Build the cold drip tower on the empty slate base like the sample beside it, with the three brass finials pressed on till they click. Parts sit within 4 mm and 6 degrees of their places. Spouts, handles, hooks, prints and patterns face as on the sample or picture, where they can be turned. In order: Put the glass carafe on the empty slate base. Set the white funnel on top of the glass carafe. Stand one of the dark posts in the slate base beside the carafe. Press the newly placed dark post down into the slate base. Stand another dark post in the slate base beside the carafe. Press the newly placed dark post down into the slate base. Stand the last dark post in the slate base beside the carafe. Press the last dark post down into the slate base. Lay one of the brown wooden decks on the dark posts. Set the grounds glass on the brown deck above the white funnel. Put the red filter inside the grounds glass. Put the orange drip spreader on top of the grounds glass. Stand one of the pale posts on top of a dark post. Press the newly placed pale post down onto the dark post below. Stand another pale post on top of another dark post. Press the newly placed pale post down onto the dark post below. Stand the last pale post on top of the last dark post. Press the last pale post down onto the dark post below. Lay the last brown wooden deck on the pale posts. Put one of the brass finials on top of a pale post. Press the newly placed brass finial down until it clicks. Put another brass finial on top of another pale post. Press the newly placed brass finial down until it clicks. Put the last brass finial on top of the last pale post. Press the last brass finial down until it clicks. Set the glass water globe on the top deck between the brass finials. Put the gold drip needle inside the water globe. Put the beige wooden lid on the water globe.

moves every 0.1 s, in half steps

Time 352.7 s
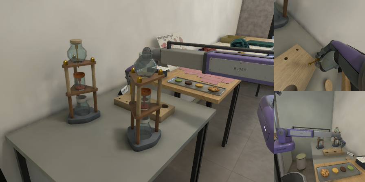C523 R499621550499600500415499552006t516538622i524559622m506559623r492529572l484531562e543570522

R501496499t500509497r500499496l500500497
R501486499t499507498i500498500m500495498r500499496
R501472499t499508498i500497500m500494498r500499496l500500498
R503452500t499509497r500500496
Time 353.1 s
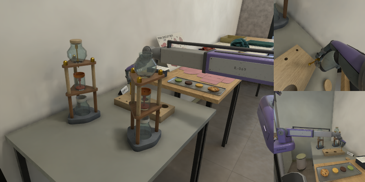C523 R499619550500600500415500552006t516538622i524559622m506559623r492528567l483530559e543568521

R503438497t499508497l500501499
R504430484t499505498i500499500m500496498
R504422469t499504498i500501500r500501499l501500502
R507416452t499504498r500501501l501500504
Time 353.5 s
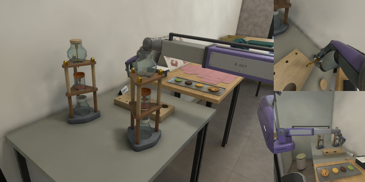C523 R499606547499600500415499552006t515538622i524559622m506559623r492529565l483531558e544556519

R509408440t499503499m500497499r499501503l501500505
R511406432t499502499r499501503l500500505
R513406427r499500503l500500505
R514408426
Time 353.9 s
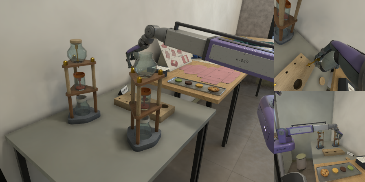C523 R501588534499600501415499552007t515537622i524559622m506559623r492530571l483531563e546541507

R513410424499500499500t499503499
R514414423t499504499i500499500m500496498
R514416420t499505499r500500498l501501501
R514416420l501501500
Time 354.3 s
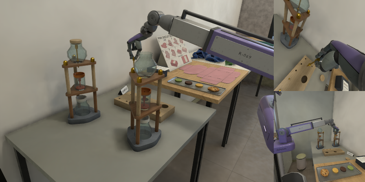C523 R503570519500600500415500552007t515537622i524559622m506559623r491530572l483531564e549527493

R514418420
R515418419t499503499
R515418416m500497499r500500499l500500502
R515420416t500502499i500501500r500500501l500500503
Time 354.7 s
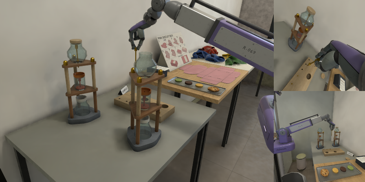C523 R505554502500600500415500552007t514537622i524559622m506559623r492530571l483531563e551513479

R514420417
R515420416t500502499m500498499r500501502l500501503
R515422416m500497499l500501503
R515424416t500504499i500499500
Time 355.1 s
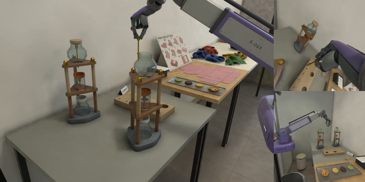C523 R508538485500600501415499552008t515537622i524560622m506559623r492531574l482532566e554500464

R515424413t500505499m500496499r500499498l501500500
R515426410r500499497l501500499
R516430409r500499496l501500498
R516438409t500503499r500500497
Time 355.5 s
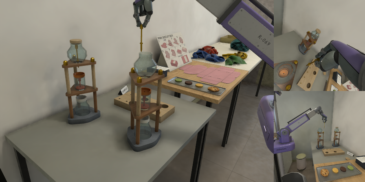C523 R511524467500600500415499552007t515537622i524559622m507559624r492530573l483531565e556488449

R516450409t500502499r500500499l500500501
R514472417m500497498r500500501
R513492433i500501500l500500503
R511510459t500502499m500498499r500500501
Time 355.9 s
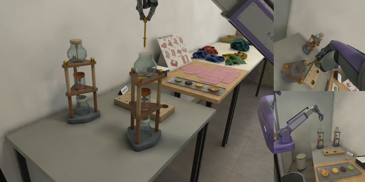C523 R513517451500600501415500552008t515536622i524559622m507559623r492530573l482531566e558483436

R506518479r500500501l500501503
R503516494t500504499i500499500m499497499l501501502
Rt500505499i500498500m499496499r500500498l501500500
Rt500506498m499495498r500500497l501500498
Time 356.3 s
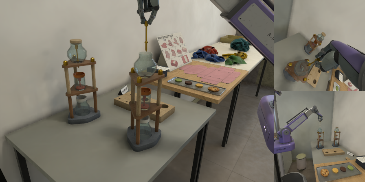C523 R514520447500600500415500552007t515537622i524559622m506559623r492530575l482532567e559486433

Rr500499496l501500497
Rt500504499m500496499
Rt499502499m500497499l501500500
Ri499500500r499500500l500500502
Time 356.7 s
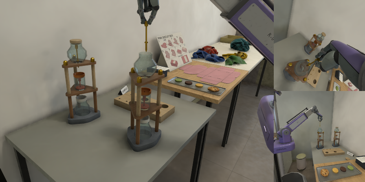C523 R514520448500600500415500552007t515537622i524559622m506559624r492529572l483531564e559486433

Rt499502499i500501500r499501501
Rm500498499r500501502l500500503
R503504503500502503500
R506516503499502507500t500503499r500500501
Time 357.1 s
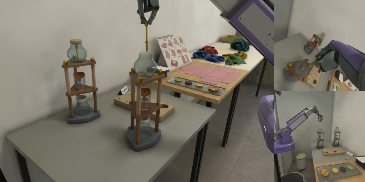C523 R514521448499600500415499553008t515537622i524560622m506559623r492530574l482531567e559486433

R507536501499500507500i500499500m500497499
R506558503t500504499r500500499
R503574503r500500498l501500499
R501578501
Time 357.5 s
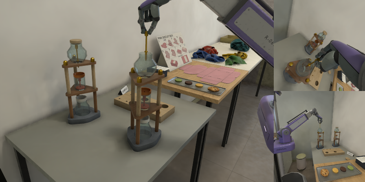C523 R514531448496600500415497553007t515537622i524559622m506559624r492530574l482531567e562496433

R501568501t499503499
R501548501t499502500l501501501
R503528503r500500501
Rt500502499i500501500l500501502
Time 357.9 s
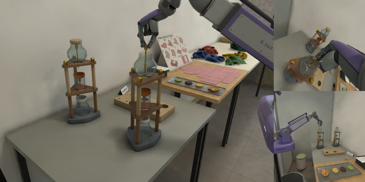C523 R514542448496600500415497553008t515536623i524559622m506559624r492530574l483531566e563506433

Rt500502499m500498499
Rr499500501l500500502
hold
hold
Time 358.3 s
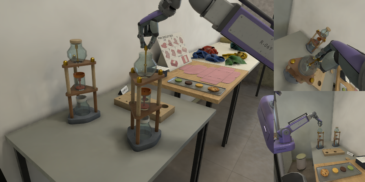C523 R514543448496600500415497553008t515536622i524560622m506559623r491531576l482532568e563506433

R503502497
R503508494
R503510494
R501510499
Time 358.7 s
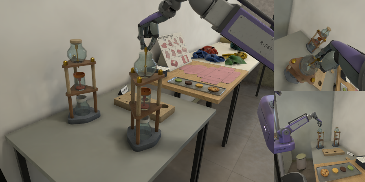C523 R515544447496600500415497553008t515536622i524560622m506559623r491531576l482532568e563507432

R501508501
R501508501
hold
hold
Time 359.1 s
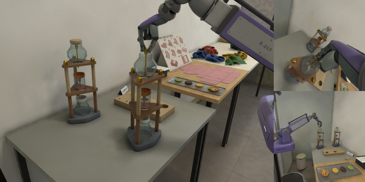C523 R514546447496600500415497553008t515536622i524560622m506559623r491531576l482532568e563509432

hold
R502506504
R499514504
R499518504
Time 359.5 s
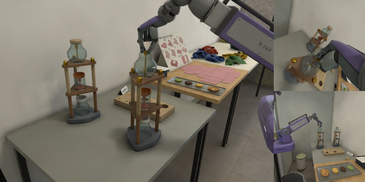C523 R514548447496600500415497553008t515536622i524560622m506559623r491531576l482532568e563510432

R499516504
R500510503t500501500m500499500
R501504501t500499500m500501500
Ri500501500
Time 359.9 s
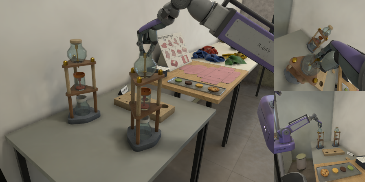C523 R514550447496600500415497553009t515536622i524560622m506559624r491531576l482532568e563512433

Rt500499500m500501500
Rt500498500i500502500m500502500
Rt500496500i500504501m500504500
Rt500495500i500505501m500504500
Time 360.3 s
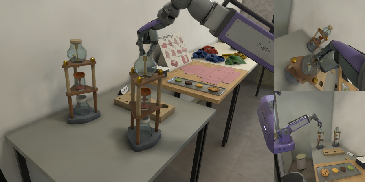C523 R514550447496600500415497553010t515536621i524561623m506561623r491531576l482532568e563512433

Rt500494500m500504500
Rt500493501i500505500m500504500
Rt500492502m500504501
Ri501505500
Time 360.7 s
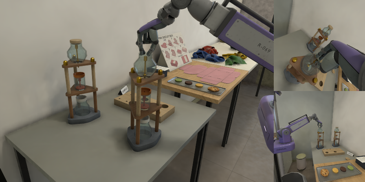C523 R514549447496600500415497553011t515536621i523562623m506562622r491531576l482532568e563512433

Rt499491503i501506501m500504502
Rt499490503m500505502
Ri502507501
Rt499489503m500505502
R501494501t499488503
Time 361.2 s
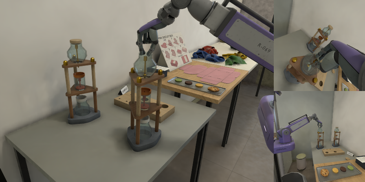C523 R514549447496600500415497553012t515536621i524562623m506562623r491531576l482532568e563512433

R501480501i502508500
R502466507t499484502i502512500m500509502r500500501
R503458514t500481500i501517499m500512500l500501501
R508464535t500486499i499510499r500501501l500501502
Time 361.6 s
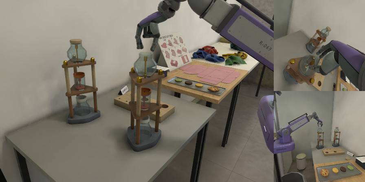C523 R514543449496600500415497552042t515518623i525577623m506573624r491531577l482532569e563507433

R514480562t500495499m500506499
R516504589t500498499i499503500m500506499
R515524604t500497499i500506500m500508499
R514542611t500493499i500509500m500509499
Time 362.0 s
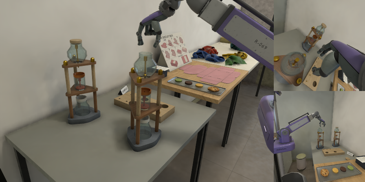C523 R517545466496600499415497552054t515513622i524583623m506582623r491532578l481532570e565507446

R512554611501500499500t500491500m500510500
R510562607t500493500
R508566603i500503500m500504500
R508570600
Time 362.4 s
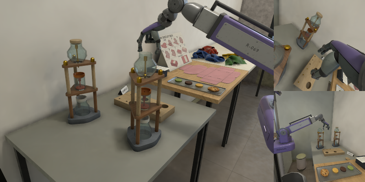C523 R519557487497600499415498552069t515506622i524589623m506590623r491532578l481532570e566516463

R507572599
R507572599501500499500
R507572599
R507572599
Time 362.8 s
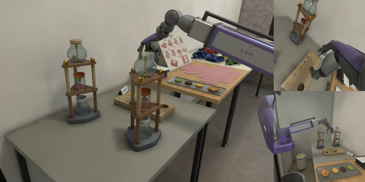C523 R520572507498600499415499552070t515505622i524590623m506590623r491532578l481532570e566528480

R507572596
R507574596
R507574596
R507572596501500499500
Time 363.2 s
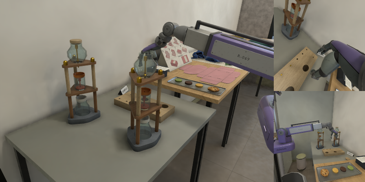C523 R521587527498600499415499552070t515505622i524590623m506590623r491532578l481532570e566540497

R507572596
R507574596
R507574596
R507574596
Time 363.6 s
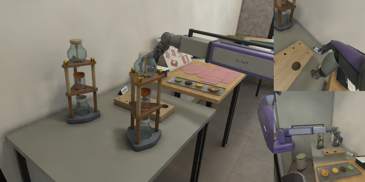C523 R523602546499600499414499552070t515505622i524590623m506590623r491532578l481532570e566552514

R508574595
R507576593501500499500
R508576592
R509580590
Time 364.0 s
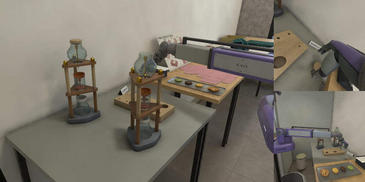C523 R524618565500600499414500552070t515505622i524590623m506590623r491532578l481532570e565565532

R508580586
R507580578501502499500
R508574562
R509562544
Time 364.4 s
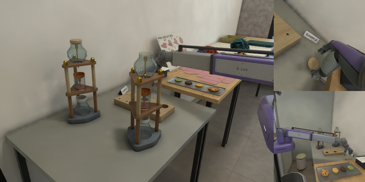C523 R526634580500600499415501552070t515505622i524590623m506590623r491532578l481532570e565579547

R505544521
R502526504
R501510499
hold
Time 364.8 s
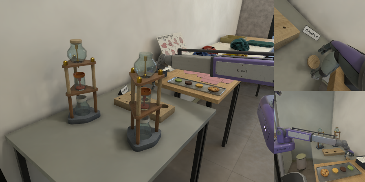C523 R526639581500600499415500552070t515505622i524590623m506590623r491532578l481532570e565585549

hold
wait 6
R500504497501500501500
R498512496
R498522496
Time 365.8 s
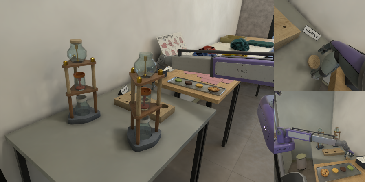C523 R526640581500600500415500553070t515505622i524590623m506590623r491532578l481532570e565586549

R500528497
R500526500
R500518500
R501510499
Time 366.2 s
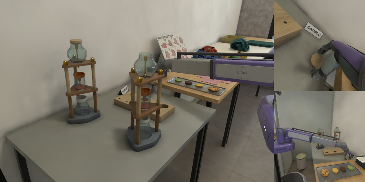C523 R526646581500600500415500552070t515505622i524590623m506590623r491532578l481532570e565591549

hold
hold
Ri500496500m500498500
Rt500504500i500492500m500495500
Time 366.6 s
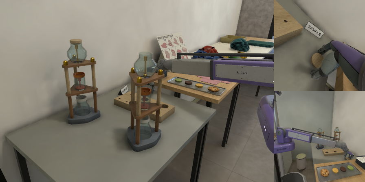C523 R526646581500600500415500552068t515505622i524587623m506589623r491532578l481532570e565591549

Ri500493500m500495500
Ri500493500m500495500
Rt500503500i500493500m500495500
Rt500503500i500493500m500495500
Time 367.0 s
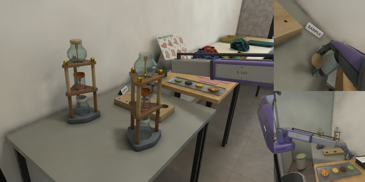C523 R526646581500600500415500553055t515510622i524578623m506582623r491532578l481532570e565591549

Rt500503500m500495500
Ri499500500m500495500
Rt500499500m500495500
Rm500498500
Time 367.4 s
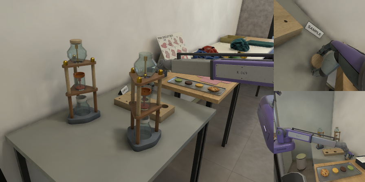C523 R526646581500600500415500553052t515510622i523577623m506577623r491532578l481532570e565591549

Rt500506499i500497500l501500500
Rt500512499i500495500m500497499r500499496l501499497
Rt501513499i500494500m500496499l502499496
Ri499492500m500493499r500499496
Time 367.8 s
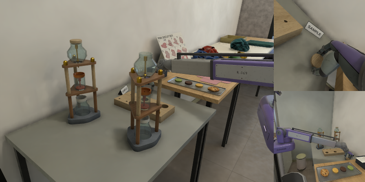C523 R526646581500600500415500553049t515513622i524577623m506578623r491531575l482531567e565591549

Rr500499496l502500496
Rr500499496l502500496
Rt500511498i500493499r500499496l501500496
Rr500499496l501499496
R501492499
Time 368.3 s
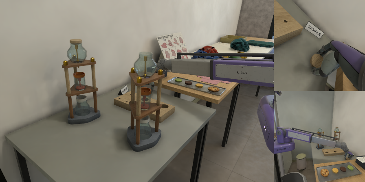C523 R526646581500600500415500553049t515513622i524576623m506578623r492529570l483531561e565591549

R501482499m500494498r500499496l500500497
R501466487
R500452467r500500496
R499436448
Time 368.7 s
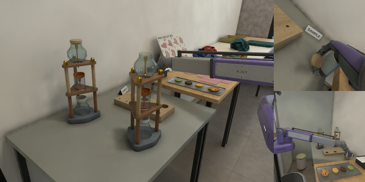C523 R526641578500600500415500553049t515513622i524576623m506578623r492529567l483531558e565586546

R497422432500498500500t501511498r500500496l501500499
R497412424
R497408421500496500500
R497410418
